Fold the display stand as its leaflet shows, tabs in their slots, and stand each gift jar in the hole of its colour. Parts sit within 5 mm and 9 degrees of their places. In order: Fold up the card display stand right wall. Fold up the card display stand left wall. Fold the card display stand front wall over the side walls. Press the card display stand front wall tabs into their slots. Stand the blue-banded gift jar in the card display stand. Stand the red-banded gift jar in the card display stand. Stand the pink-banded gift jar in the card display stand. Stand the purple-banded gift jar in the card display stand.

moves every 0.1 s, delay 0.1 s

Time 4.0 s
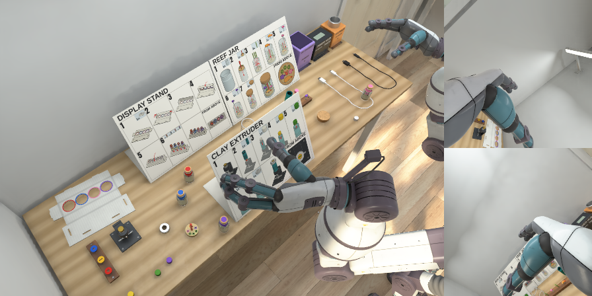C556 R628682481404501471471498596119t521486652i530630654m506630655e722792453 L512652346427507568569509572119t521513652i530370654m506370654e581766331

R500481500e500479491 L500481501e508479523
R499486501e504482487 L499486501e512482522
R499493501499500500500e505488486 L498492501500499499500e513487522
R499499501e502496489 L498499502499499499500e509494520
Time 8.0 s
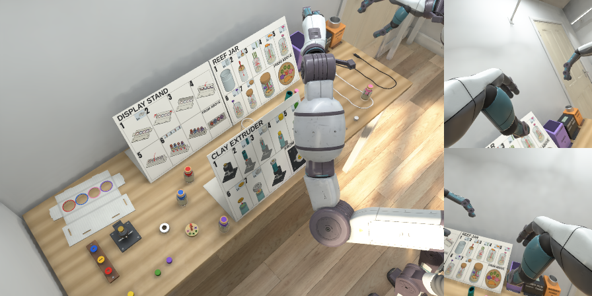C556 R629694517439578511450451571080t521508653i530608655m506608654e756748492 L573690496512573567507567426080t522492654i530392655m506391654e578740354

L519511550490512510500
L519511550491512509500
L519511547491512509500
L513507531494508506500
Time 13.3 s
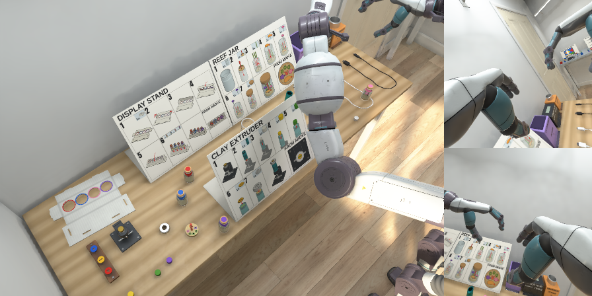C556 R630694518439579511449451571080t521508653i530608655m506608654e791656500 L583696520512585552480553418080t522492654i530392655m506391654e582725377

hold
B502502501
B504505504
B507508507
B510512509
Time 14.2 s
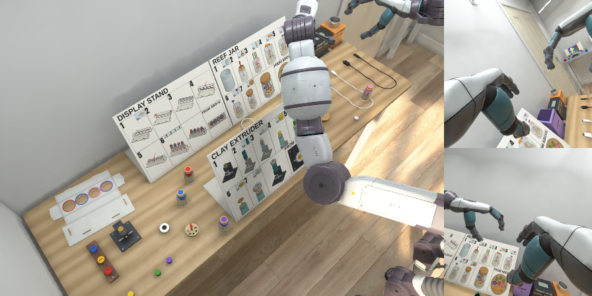C556 R614694514439579509447451569080t521508653i530608655m506608654e777656503 L567696514510585552483553417080t522492654i530392655m506391654e572725372

B523527520
B525530522
B527532524
B529534525
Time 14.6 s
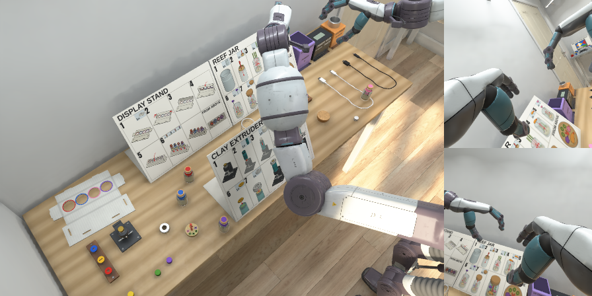C556 R586694506438579505442451565080t521508653i530608655m506608654e745656505 L539696503507585553489553416080t522492654i530392655m506391654e551725359

B531535526
B532537527
B533538529
B533540530
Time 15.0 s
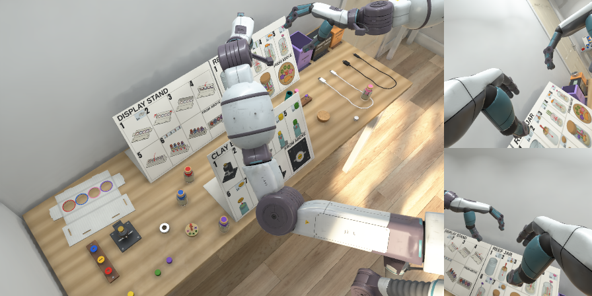C556 R553694494438579500437451561080t521508653i530608655m506608654e711656506 L507696487502585553495553415080t522492654i530392655m506391654e530725345

B534541530
B535541530
B535541531
B535541531
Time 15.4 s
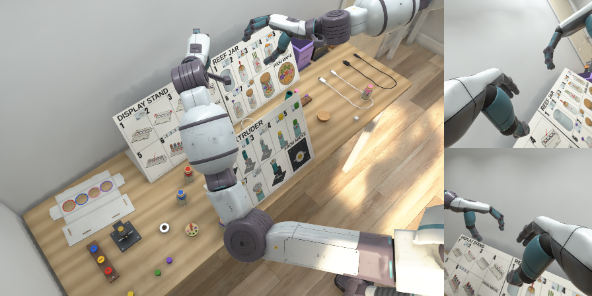C556 R518694476439579494432451555080t521508653i530608655m506608654e674656503 L472696466498585553503553415080t522492654i530392655m506391654e507725326

B534541530
B534540529
B533539529
B532538529
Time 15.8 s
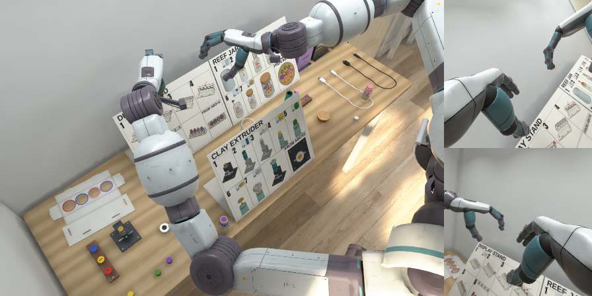C556 R484694456440579489427451548080t521508653i530608655m506608654e637656497 L440696442493585553510553416080t522492654i530392655m506391654e487725306

B531537527
B530535526
B528533524
B526530523
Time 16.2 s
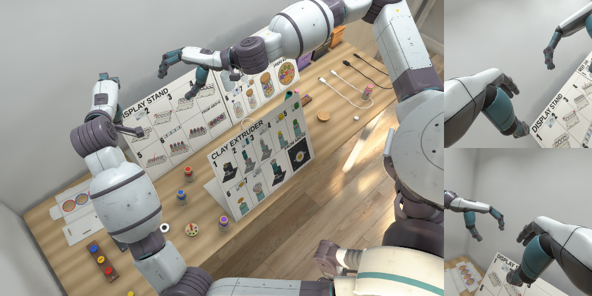C556 R455694436441579484424451542080t521508653i530608655m506608654e606656488 L412696418489585552517553417080t522492654i530392655m506391654e471725287

B524528521
B522525519
B519522517
B517519515
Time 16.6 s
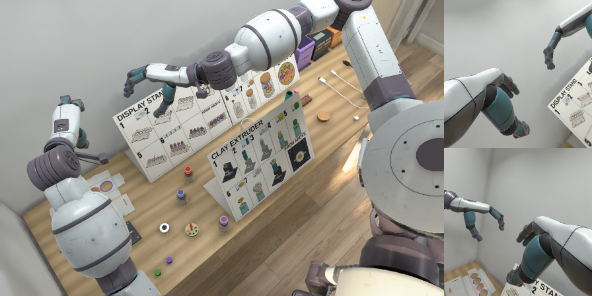C556 R435694419442579481421451538080t521508653i530608655m506608654e583656481 L393696398486585551522553418080t522492654i530392655m506391654e460725272

B514516512
B512513509
B509510507
B506507505
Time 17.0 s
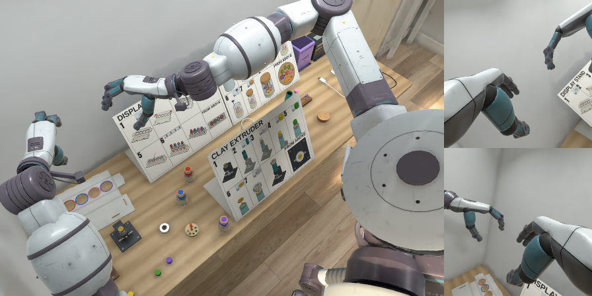C556 R424694409442579479420451535080t521508653i530608655m506608654e571656477 L383696387484585551525553419080t522492654i530392655m506391654e455725264

hold
hold
hold
R488517499502500500500 L493519501500499502500
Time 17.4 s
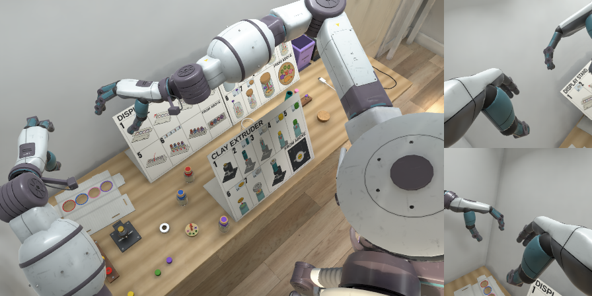C556 R422694407442579478420451535080t521508653i530608655m506608654e570656476 L381696385484585551525553419080t522492654i530392655m506391654e454725263

R474535496505501499500e469510493 L482540501501499503500
R465547494507501498500e460512489 L474554500502498503500
R464544494507501499500e461512488 L474551500502498503500
R468543495506501499500e462513487 L479549501502498504500
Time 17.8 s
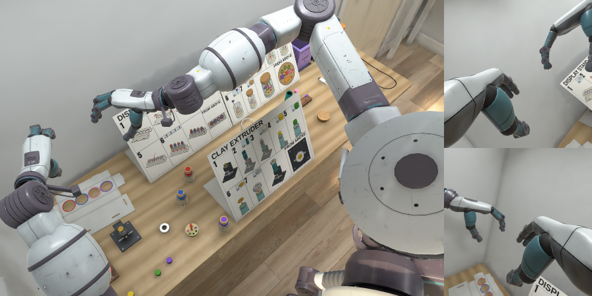C556 R412708406444581484419450532080t521507653i530608655m506608654e556660472 L374712385480583552525556421080t522492654i530392655m506391654e458734263

R471541496506501499500e463515486 L482546502502498504500e505516503
R471542496506501499500e463518485 L482548502501498504500e510519506
R469540496507501500500e464517483 L480544500501498505500
R469546495507501499500e464522482 L483552500501498504500
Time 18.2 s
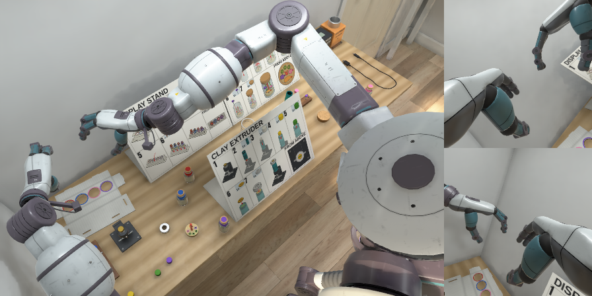C556 R399725404445583492419449528080t521507653i530608655m506608654e540667465 L365731386474581553523559422080t522492654i530392655m506391654e461742266

R470544496506501499500e467522482 L484548500502498504500
R474541496506501499500e469520481 L489542501501498504500
R479541497506501500500e474520483 L494542500501498503500
R485541497506501500500 L497540501501499503500
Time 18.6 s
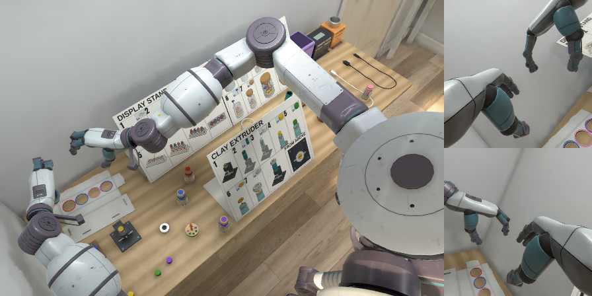C556 R387744403447585500418448524080t521507653i530608655m506608654e527675458 L359752386469578554522561424080t522492654i530392655m506391654e466750269

R489540498506501500500 L499540500501499503500
R493540499505501499500e487522490 L500539500501498503500
R497539499504501499500e489520491 L500537500
R499537499505500500500e490520491 L500523500500499502500
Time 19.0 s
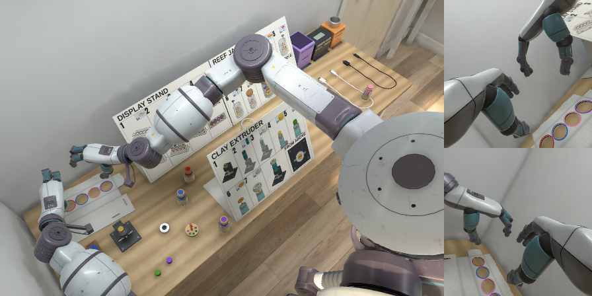C556 R383761402448585507418448521080t521507653i530608655m506608654e520685453 L358768386465576554521563425080t522492654i530392655m506391654e471757271

R501537500505500500500e491521492
R501522499
R501509500
L500499500
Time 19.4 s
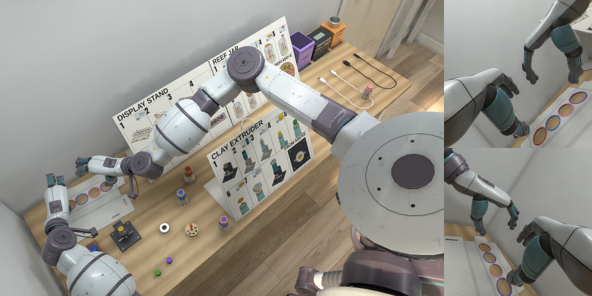C556 R383774402448585511417447518080t521507653i530608655m506608654e518690451 L358772386463576554521563426080t522492654i530392655m506391654e472758271

R500500500
hold
hold
R500500499 L500500499
R500499498
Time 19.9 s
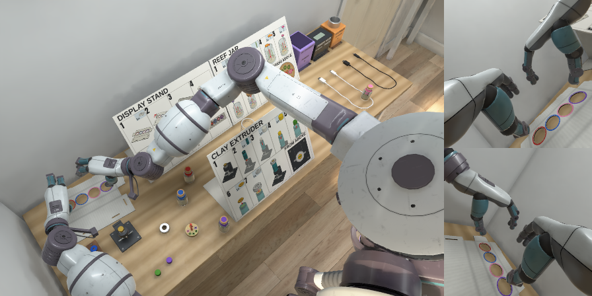C556 R383773402448585512418447519080t521507653i530608655m506608654e518691451 L358772386463576554521563425080t522492654i530392655m506391654e472758271

hold
hold
hold
L494519511500500499500
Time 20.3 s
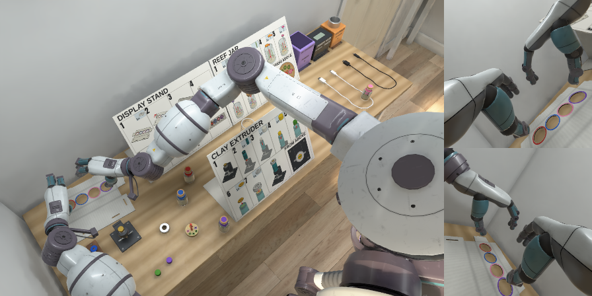C556 R383773402448585512418447519080t521507653i530608655m506608654e518690451 L358772386463576554521563425080t522492654i530392655m506391654e472758271

R498503502 L488535521
R493519512500501499500 L491535521
R488534521e496520494 L496522510
R491533516e496520494 L503512499
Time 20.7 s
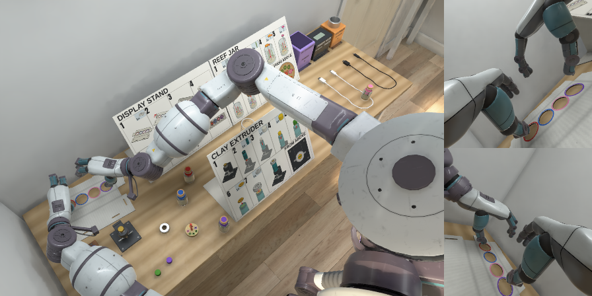C556 R381778405449585512417447519080t521507653i530608655m506608654e517695449 L355783392464576555521563426080t522492654i530392655m506391654e472757283

R497520505 L508505492
R506509498 L512504489
R511504497 L513502489t501506500
R513503496 L513502491t501506499
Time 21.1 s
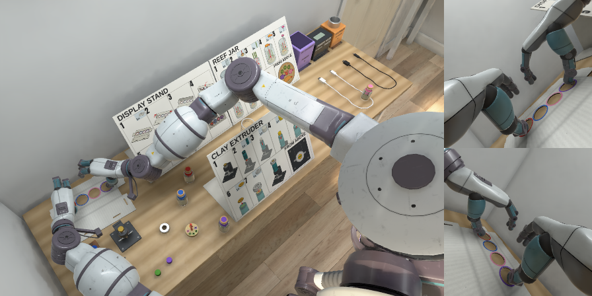C556 R380785407449585512417447519078t521510653i530608655m506608654e517698449 L358785390464576554521563425076t521488654i530392655m506391654e474760279

R513500496e505497506 L511500492t501507499
R507491497t501495500e503490504 L506492496t502507499
R501483501501501499500e501485502 L501483499501501499500t502507500
R503482509503505495500e497476499 L504479500503503496500t501505500
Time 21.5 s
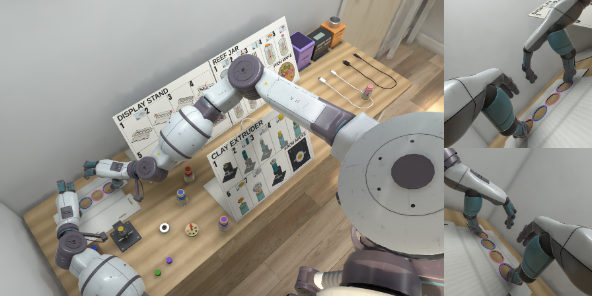C556 R385785406449585512417447519079t522509654i530608655m506608654e519697451 L362784387464576554521563425080t521492653i530392655m506391654e476764272

R510490517506509490500t500500499 L509484499505506493500t500499500
R513494520508512487500t500501500 L511486498506507491500t499496500
R512493520508513486500 L510486499506507491500
R512494520508513486500e488475487 L506493499504505494500
